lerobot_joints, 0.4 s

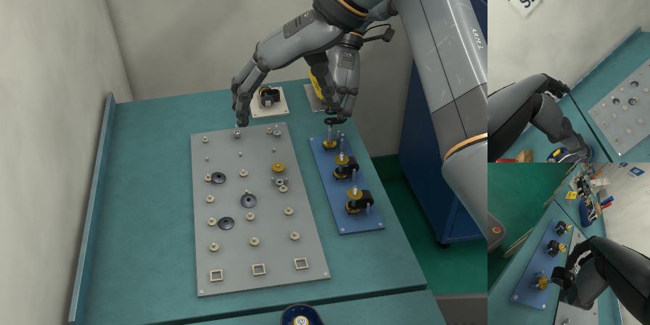R joints 8 97 -45 138 86 -21 -54, 384 -235 105, 28 -1 -96, 8 100 1, 8, tips 17 28 108, 25 60 110, 6 45 63, -14 43 56. L joints 53 54 -40 137 49 -104 75, 497 92 369, 0 0 -100, -100 0 0, 96, tips 17 13 122, 29 -106 123, 6 -107 125, -18 -107 121. Torso joints 742. Camera 516 642 753, 7 -75 -66, -100 -1 -8
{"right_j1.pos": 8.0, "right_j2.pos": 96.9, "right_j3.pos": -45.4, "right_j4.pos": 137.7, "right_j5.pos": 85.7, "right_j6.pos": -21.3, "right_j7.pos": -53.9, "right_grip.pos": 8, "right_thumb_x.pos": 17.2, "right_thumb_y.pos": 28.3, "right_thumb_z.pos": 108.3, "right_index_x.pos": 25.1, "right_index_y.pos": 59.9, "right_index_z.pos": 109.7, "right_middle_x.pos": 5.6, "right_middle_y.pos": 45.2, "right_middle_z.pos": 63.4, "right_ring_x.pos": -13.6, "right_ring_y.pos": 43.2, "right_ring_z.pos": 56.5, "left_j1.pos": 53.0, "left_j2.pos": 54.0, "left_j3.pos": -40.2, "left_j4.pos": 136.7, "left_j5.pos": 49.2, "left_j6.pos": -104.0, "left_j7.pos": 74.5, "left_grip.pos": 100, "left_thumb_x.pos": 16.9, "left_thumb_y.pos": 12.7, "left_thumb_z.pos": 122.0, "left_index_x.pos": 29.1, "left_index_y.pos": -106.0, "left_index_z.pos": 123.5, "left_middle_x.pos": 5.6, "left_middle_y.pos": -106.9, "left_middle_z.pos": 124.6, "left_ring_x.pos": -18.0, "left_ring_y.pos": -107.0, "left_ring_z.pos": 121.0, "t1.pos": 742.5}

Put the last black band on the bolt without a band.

{"right_j1.pos": 7.6, "right_j2.pos": 96.2, "right_j3.pos": -46.0, "right_j4.pos": 137.5, "right_j5.pos": 84.0, "right_j6.pos": -21.3, "right_j7.pos": -53.1, "right_grip.pos": 0, "right_thumb_x.pos": 18.2, "right_thumb_y.pos": 37.3, "right_thumb_z.pos": 104.4, "right_index_x.pos": 24.1, "right_index_y.pos": 51.9, "right_index_z.pos": 105.6, "right_middle_x.pos": 5.6, "right_middle_y.pos": 45.2, "right_middle_z.pos": 63.5, "right_ring_x.pos": -13.5, "right_ring_y.pos": 43.3, "right_ring_z.pos": 56.6, "left_j1.pos": 53.0, "left_j2.pos": 54.0, "left_j3.pos": -40.2, "left_j4.pos": 136.7, "left_j5.pos": 49.2, "left_j6.pos": -104.0, "left_j7.pos": 74.5, "left_grip.pos": 100, "left_thumb_x.pos": 17.0, "left_thumb_y.pos": 12.7, "left_thumb_z.pos": 122.0, "left_index_x.pos": 29.1, "left_index_y.pos": -106.0, "left_index_z.pos": 123.5, "left_middle_x.pos": 5.6, "left_middle_y.pos": -106.9, "left_middle_z.pos": 124.6, "left_ring_x.pos": -18.0, "left_ring_y.pos": -107.0, "left_ring_z.pos": 121.0, "t1.pos": 742.5}
